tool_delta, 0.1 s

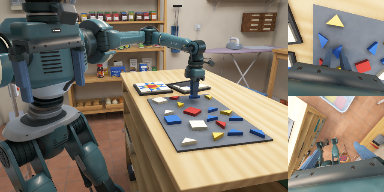R -174 124 416, 0 100 0, -54 0 -84, 110. L 226 329 969, 0 100 0, 15 0 -99, 25. Base. Camera 376, -1 33 94, 100 2 0

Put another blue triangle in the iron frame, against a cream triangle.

R500500500 L502460482500500493494 B500500500
